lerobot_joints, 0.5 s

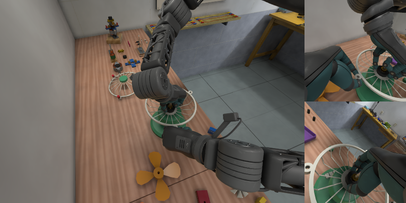R joints 47 3 -71 68 70 -115 -136, 393 1 127, 0 0 -100, -94 -34 0, 33, tips 16 23 124, 25 70 125, 6 70 125, -10 43 56. L joints 2 35 -24 105 71 -53 2, 425 103 146, -29 -57 -77, -89 45 0, 5, tips 16 -32 125, 16 -59 126, 7 -45 64, -10 -43 56. Torso joints 484. Base. Camera 568 296 560, -21 -61 -76, -94 34 -1
{"right_j1.pos": 47.5, "right_j2.pos": 3.3, "right_j3.pos": -71.0, "right_j4.pos": 68.2, "right_j5.pos": 69.9, "right_j6.pos": -114.8, "right_j7.pos": -136.1, "right_grip.pos": 34, "right_thumb_x.pos": 16.3, "right_thumb_y.pos": 22.5, "right_thumb_z.pos": 124.1, "right_index_x.pos": 24.7, "right_index_y.pos": 69.9, "right_index_z.pos": 125.4, "right_middle_x.pos": 6.4, "right_middle_y.pos": 70.4, "right_middle_z.pos": 125.3, "right_ring_x.pos": -10.0, "right_ring_y.pos": 43.3, "right_ring_z.pos": 55.6, "left_j1.pos": 1.8, "left_j2.pos": 35.1, "left_j3.pos": -24.1, "left_j4.pos": 105.3, "left_j5.pos": 71.3, "left_j6.pos": -52.9, "left_j7.pos": 2.0, "left_grip.pos": 5, "left_thumb_x.pos": 15.7, "left_thumb_y.pos": -31.8, "left_thumb_z.pos": 124.5, "left_index_x.pos": 15.7, "left_index_y.pos": -58.5, "left_index_z.pos": 125.9, "left_middle_x.pos": 6.6, "left_middle_y.pos": -45.3, "left_middle_z.pos": 63.6, "left_ring_x.pos": -10.1, "left_ring_y.pos": -43.1, "left_ring_z.pos": 56.4, "t1.pos": 484.2, "forward.pos": 0.0, "left.pos": 0.0, "turn_left.pos": 0.0}

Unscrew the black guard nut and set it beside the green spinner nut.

{"right_j1.pos": 47.9, "right_j2.pos": 15.0, "right_j3.pos": -71.7, "right_j4.pos": 77.4, "right_j5.pos": 85.5, "right_j6.pos": -93.8, "right_j7.pos": -101.6, "right_grip.pos": 48, "right_thumb_x.pos": 15.5, "right_thumb_y.pos": 15.4, "right_thumb_z.pos": 124.3, "right_index_x.pos": 23.8, "right_index_y.pos": 77.9, "right_index_z.pos": 125.4, "right_middle_x.pos": 6.5, "right_middle_y.pos": 77.2, "right_middle_z.pos": 125.4, "right_ring_x.pos": -9.9, "right_ring_y.pos": 42.0, "right_ring_z.pos": 61.4, "left_j1.pos": 1.6, "left_j2.pos": 35.0, "left_j3.pos": -24.2, "left_j4.pos": 105.3, "left_j5.pos": 71.1, "left_j6.pos": -52.8, "left_j7.pos": 2.0, "left_grip.pos": 0, "left_thumb_x.pos": 16.9, "left_thumb_y.pos": -40.3, "left_thumb_z.pos": 122.1, "left_index_x.pos": 16.7, "left_index_y.pos": -50.9, "left_index_z.pos": 123.0, "left_middle_x.pos": 6.6, "left_middle_y.pos": -45.3, "left_middle_z.pos": 64.0, "left_ring_x.pos": -10.0, "left_ring_y.pos": -43.2, "left_ring_z.pos": 56.4, "t1.pos": 485.1, "forward.pos": -0.1, "left.pos": 0.0, "turn_left.pos": 0.0}
